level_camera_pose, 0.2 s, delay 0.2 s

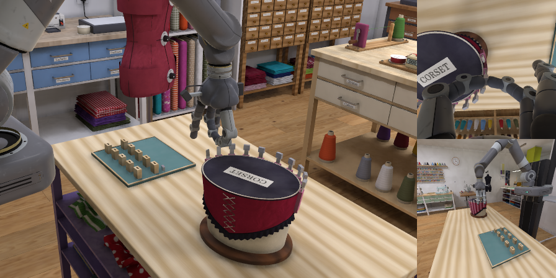R 45 521 1098, 4 100 -6, -40 7 91, 2, tips 0 -14 157, 30 96 176, 0 11 159, -30 94 176. Base. Camera 1520, 2 42 91, 100 -4 0
R511630524504600494460507591002t500500500i500500500m500500500r500500500 B500500500

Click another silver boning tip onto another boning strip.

R511633524504600494460507591000t500508495m500484491
